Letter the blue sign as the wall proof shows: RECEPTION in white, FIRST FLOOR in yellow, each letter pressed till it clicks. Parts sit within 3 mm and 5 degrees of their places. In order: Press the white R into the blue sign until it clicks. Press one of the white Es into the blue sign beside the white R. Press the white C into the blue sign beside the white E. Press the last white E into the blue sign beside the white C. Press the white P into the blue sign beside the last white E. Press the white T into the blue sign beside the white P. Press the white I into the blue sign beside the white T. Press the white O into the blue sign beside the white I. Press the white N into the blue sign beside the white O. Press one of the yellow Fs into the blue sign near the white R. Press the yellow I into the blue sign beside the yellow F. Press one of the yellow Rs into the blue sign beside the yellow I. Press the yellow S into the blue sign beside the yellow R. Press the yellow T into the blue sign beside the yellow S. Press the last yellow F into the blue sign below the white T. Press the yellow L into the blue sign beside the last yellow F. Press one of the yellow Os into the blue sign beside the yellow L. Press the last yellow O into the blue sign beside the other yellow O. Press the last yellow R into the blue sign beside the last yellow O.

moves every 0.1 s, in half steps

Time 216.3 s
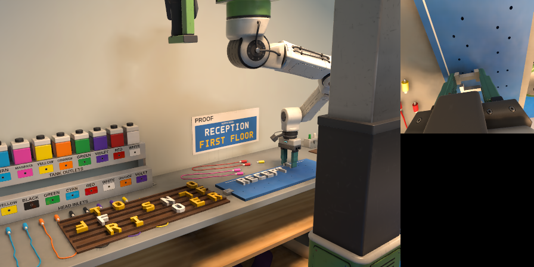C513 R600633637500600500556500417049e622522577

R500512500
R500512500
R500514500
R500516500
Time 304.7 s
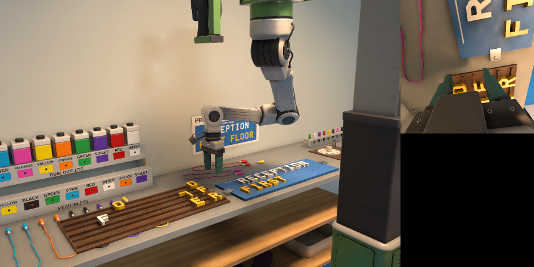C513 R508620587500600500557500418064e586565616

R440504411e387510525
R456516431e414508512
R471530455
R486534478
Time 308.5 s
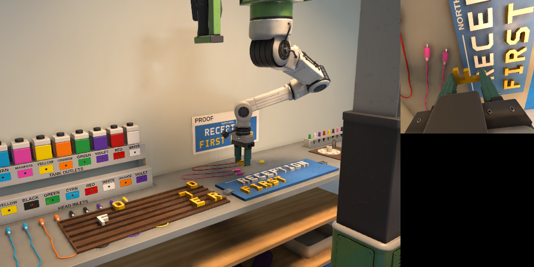C513 R546621613500600500557500418049e622529617

R628500511
R628498499
R628498493500502500500
R626500491e560448403
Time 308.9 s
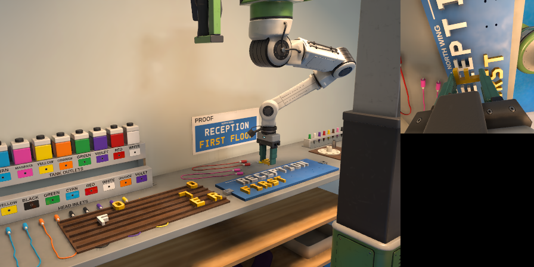C513 R574621614500600500557500418049e639513600

R620502491e559478377
R610506492e547504369
R582522494e528524399
R552538497e509532448
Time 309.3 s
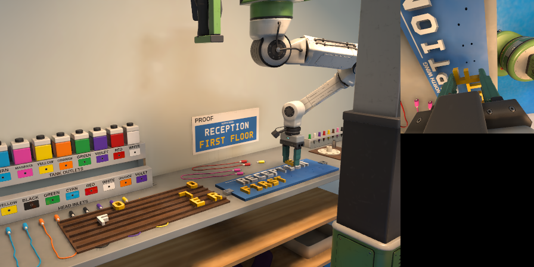C513 R597623613499600500556500417049e649512575

R524540499e500534478
R506530500e498530488
R500516498e498522490
Re500508494
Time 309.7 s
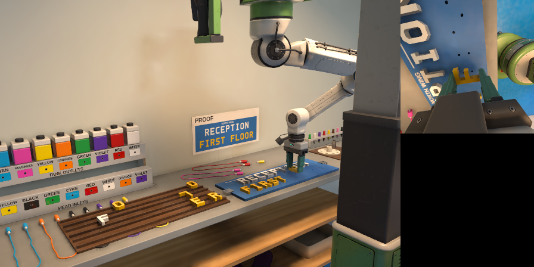C513 R600630612500600500556500417049e649518572

hold
hold
R498510500
R498520500
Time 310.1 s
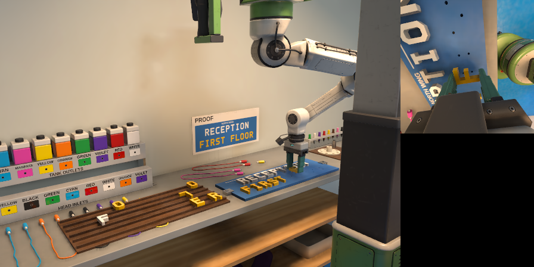C513 R600631612500600500556500417049e649519572

R500522502
R500516502
R500512500
R500512500
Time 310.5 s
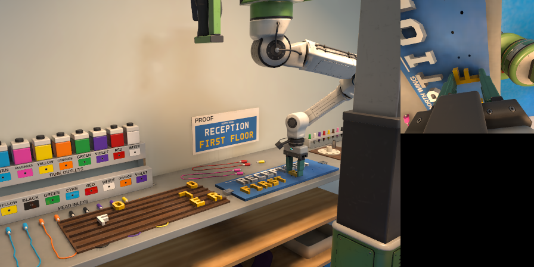C513 R600634613500600500556500417049e648521573

R500512500e498516492
R500514500e498524482
R500518500e496530480
R500524500e496528484
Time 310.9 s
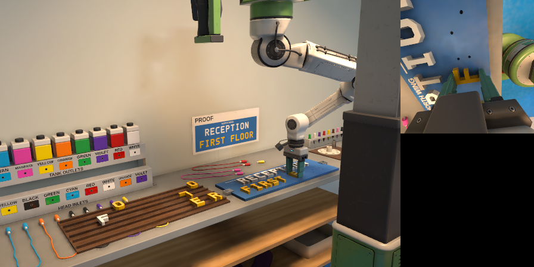C513 R600636613500600500556500417049e648525570

R500528500e494528490
Re494524496
R500512500
R500500500
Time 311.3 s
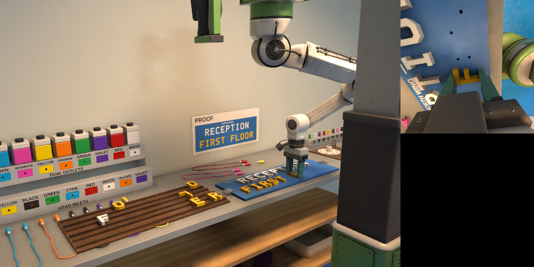C513 R600636612499600500556500417049e648526568

R500496500
hold
hold
R500496500502500498515
hold
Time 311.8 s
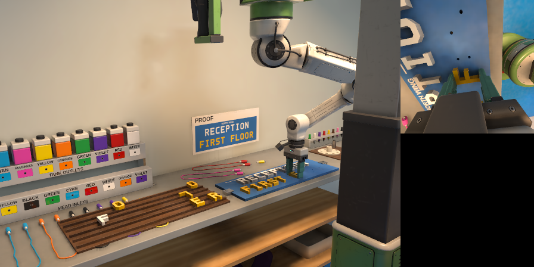C513 R600636612499600500556500417049e648526568

hold
hold
hold
hold
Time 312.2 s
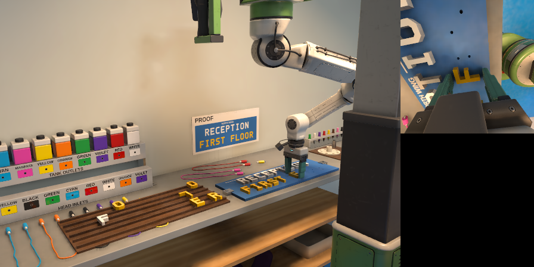C513 R600636612500600500556500417064e648526568

R500500500500500500500
R500500500
R500490500
R500472500
R486454500
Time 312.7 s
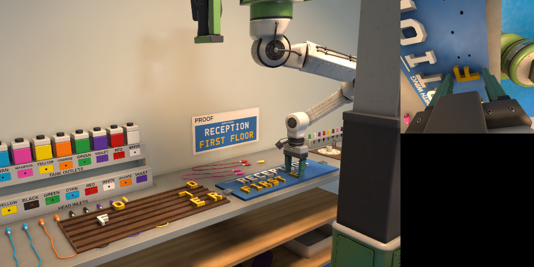C513 R600633613500600500556501417064e649523568

R460436503
R428440506e495496532
R398462506e481530554
R376482509e466558577
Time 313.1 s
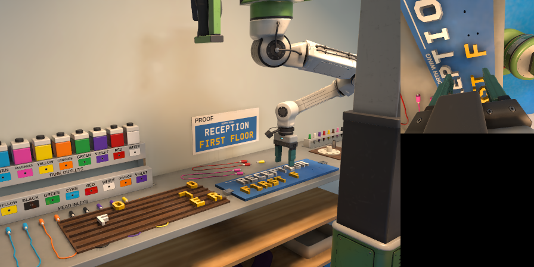C513 R586622613500600500556500417064e647523575

R370494509500498500500e452570589
R370498505e438576589
R370500501e426578588
R370500493e416578582
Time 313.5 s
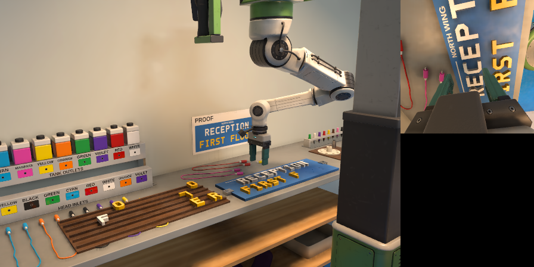C513 R557621615500600500557500418064e635539594

R372500481e408576572
R377500465e401574558
R381500451e397574544
R389500436e395574530
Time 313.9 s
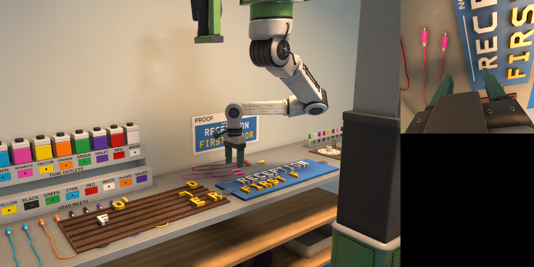C513 R530621607500600500557500418064e613555607

R396500424e392572516
R402498414e389552524
R408498408e377524545
R412500406500498500500e373528529
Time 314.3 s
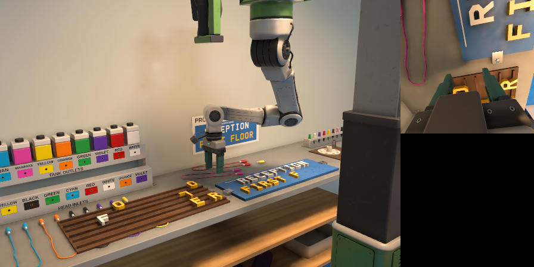C513 R509621589500600500557500418064e588566614

R414500404e378550489
R416500404e379546477
R422500412e376518493
R434508425e386496509
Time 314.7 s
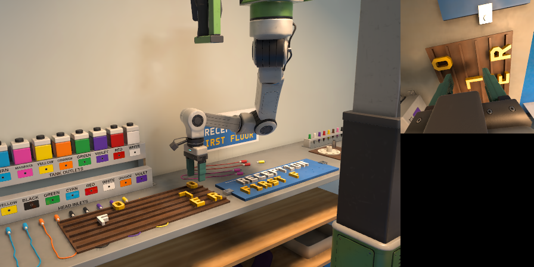C513 R493621571500600500557500418064e561574612

R451524445e412484514
R469532469e444482515
R488532490e474484515
R498522500e494490510
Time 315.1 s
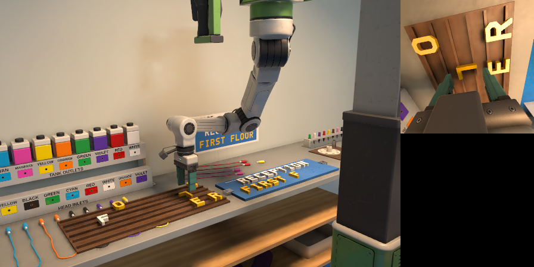C513 R484627561500600500558500418064e547571614

hold
R500502500
R500500500
hold
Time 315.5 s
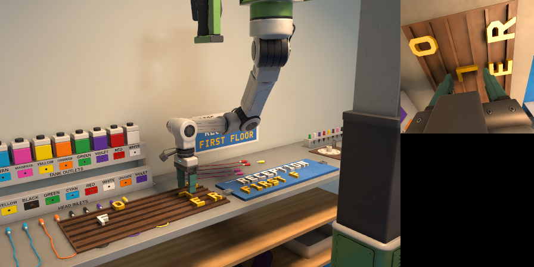C513 R484628561500600500558500418064e547570615

R500504500
R500512500
R500520500
R502524500
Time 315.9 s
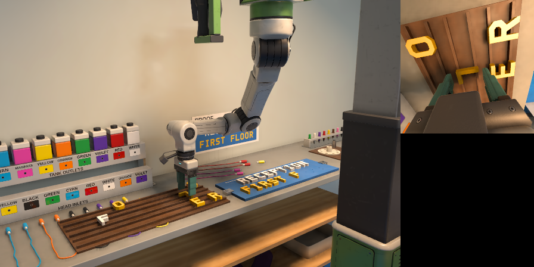C513 R484631561500600500558500418064e548571615

R502522498
R500516500
R500508500500500500460
R500502500500500500460
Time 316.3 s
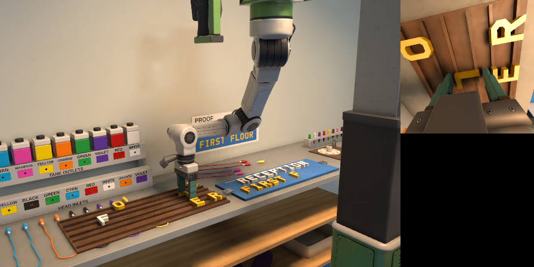C513 R484634561500600500558500418064e548571614

R500500500500500500460
hold
hold
R500500500500500500460
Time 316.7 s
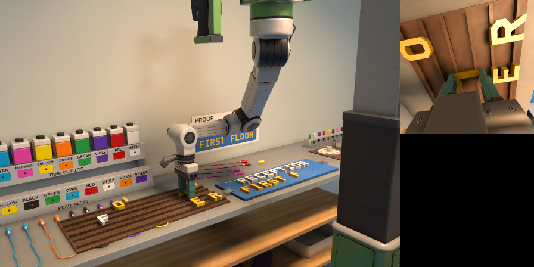C513 R484634561500600500558500418049e548571614

R500500500500500500490
R500500500500500500490
R500490500500500500490
R500474500
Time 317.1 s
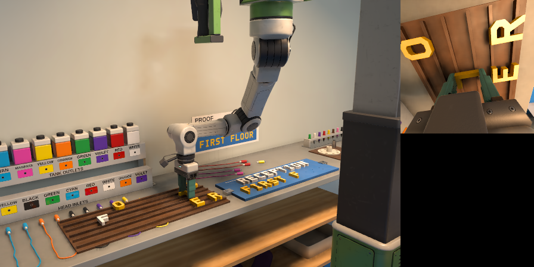C513 R484633561500600500558500418049e548571614

R510456510500508500500e510496508
R525442525500524500500e523482526
R541444545500542500500e545468539
R557464563500556500500e581474530
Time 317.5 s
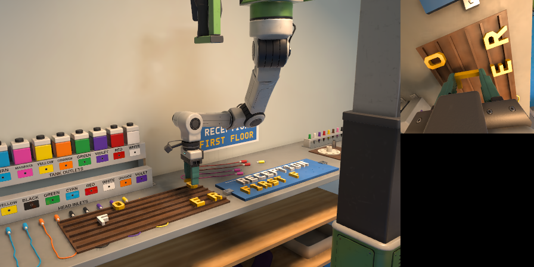C513 R490622568499600500538500407049e553567620

R568484575500562498500e610486512
R572494578500564498500e620488499
R572498578500566498500e620486489
R572500576500566500500e616484479
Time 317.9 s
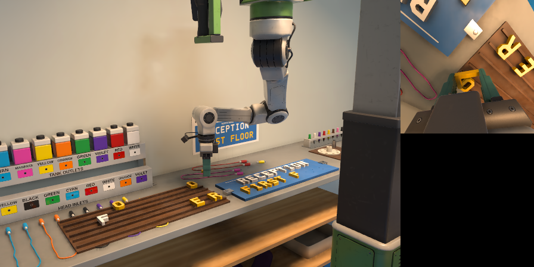C513 R506621585500600500489500401049e578564620

R572500576500566500500e611482472
R572500576500564500500e605482464
R576500574500564500500e599482456
R582500568500566498500e595482446
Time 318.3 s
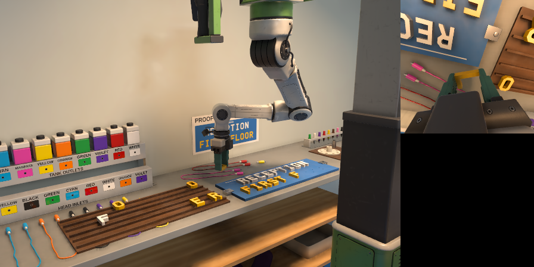C513 R522621602499600500443499418049e602560612

R587500558500566498500e591482438
R591500550502564500500e586482430
R597498542502564500500e582480422
R599498534500564500500e574480414
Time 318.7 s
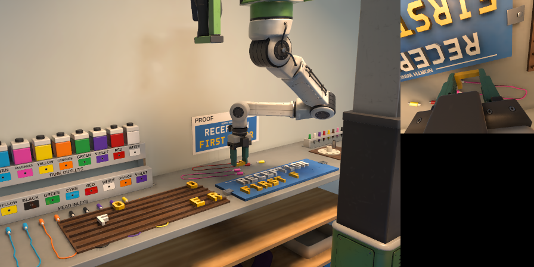C513 R542621612499600500411500454049e621556597

R603500524498566500500e566482407
R604500514500566500500e558482401
R604500510500564498500e550482401
R604500508500564498500e538484401
